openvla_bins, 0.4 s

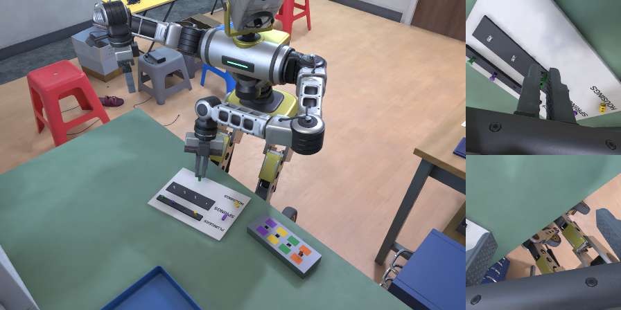R -325 -240 1175, 0 73 68, -31 -65 70, 110. L -99 55 1140, -15 90 40, 99 12 11, 8. Base. Camera 879, -1 -73 -68

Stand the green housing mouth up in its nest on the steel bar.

128 128 128 128 128 128 255 149 135 109 124 69 123 16 128 128 128
